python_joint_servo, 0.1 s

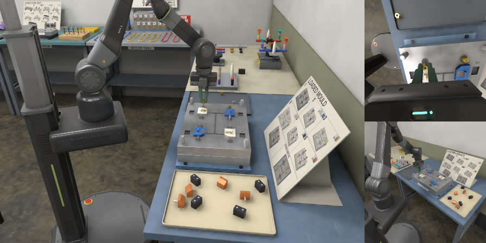R joints 2 39 95 0 47 -69, 514 -82 125, 0 0 -100, 92 -40 0, 12. Torso joints 505. Base. Camera 104 -1207 687, 23 84 -49, 96 -28 -2
arm.servo_j([0.035, 0.672, 1.656, -0.002, 0.815, -1.197])
arm.gripper.move(0.012)
torso.move(0.505)
base.move(0.000, 0.000, 0.000)

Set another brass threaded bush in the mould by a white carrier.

arm.servo_j([0.033, 0.680, 1.658, -0.002, 0.804, -1.195])
arm.gripper.move(0.000)
